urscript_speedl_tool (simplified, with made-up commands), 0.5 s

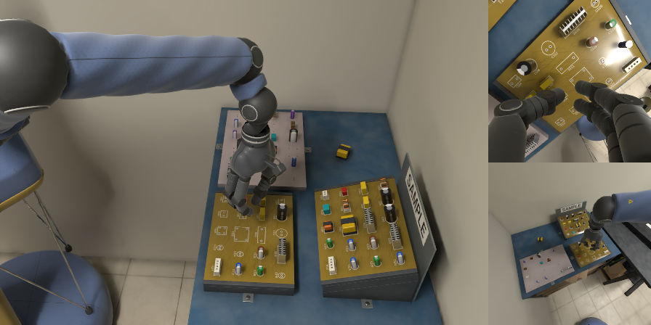R 17 827 781, -5 100 -6, -75 -8 -66, 13, tips 0 -18 177, 15 17 178, -15 17 178. Base. Camera 928, 0 67 74, 100 0 0

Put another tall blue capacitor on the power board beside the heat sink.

speedl(in_tool([-0.193, -0.140, -0.012, 0.02, 0.00, 0.25]), a=5)
rq_move(232)
set_thumb([0.000, 0.000, 0.000])
set_index([0.000, 0.000, 0.000])
set_middle([0.000, 0.000, 0.000])
set_base([0.000, 0.000, 0.000])
